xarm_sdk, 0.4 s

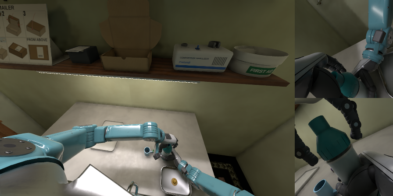R 374 85 848, -26 93 -28, 96 27 -2, 0, tips 15 37 120, 20 54 122, 6 45 120. L 382 45 934, -2 0 -100, -70 71 1, 67, tips 15 -6 124, 21 -88 126, 5 -87 126. Base. Camera 106 38 1514, 69 34 -64, 44 -90 0
right.set_servo_cartesian([374.2, 85.1, 848.0, -176.8, -73.8, 102.4])
right.set_gripper_position(0)
right.move_thumb(15.4, 36.9, 120.4)
right.move_index(20.1, 54.3, 121.5)
right.move_middle(5.9, 44.7, 119.6)
left.set_servo_cartesian([382.4, 44.6, 933.8, 179.3, -0.6, -135.4])
left.set_gripper_position(590)
left.move_thumb(15.1, -5.9, 124.1)
left.move_index(21.4, -87.9, 125.6)
left.move_middle(4.6, -87.2, 125.8)
base.move(0.0, 0.0, 0.0)

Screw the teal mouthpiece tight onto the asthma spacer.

right.set_servo_cartesian([374.4, 84.8, 848.0, -177.0, -73.8, 102.6])
right.move_thumb(17.8, 60.1, 111.2)
right.move_index(19.8, 42.1, 117.1)
right.move_middle(5.2, 42.0, 118.4)
left.set_servo_cartesian([384.1, 43.4, 934.6, 179.9, 0.0, -80.6])
left.set_gripper_position(541)
left.move_thumb(15.2, -12.0, 124.2)
left.move_index(21.4, -85.5, 125.6)
left.move_middle(4.6, -85.0, 124.7)
base.move(0.1, 0.2, 0.0)
